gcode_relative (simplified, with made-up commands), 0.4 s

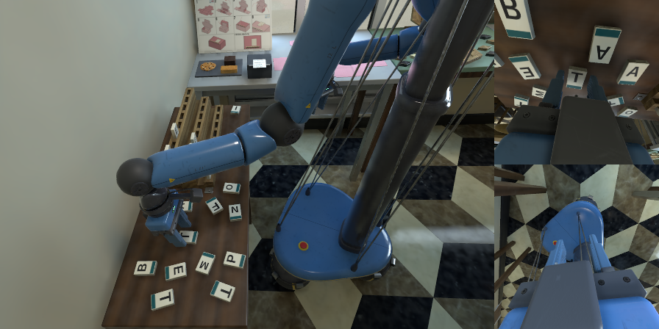R 186 -204 804, 7 1 -100, -48 -87 -4, 44. L 347 539 877, -16 -6 -99, 34 -94 0, 44. Base. Camera 26 763 1489, 32 -60 -73, -91 -42 -5

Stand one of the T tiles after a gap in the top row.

T2 G91 G1 X-0.1 Y-0.1 Z-9.7 A0.0 B0.0 C0.0 S15.6
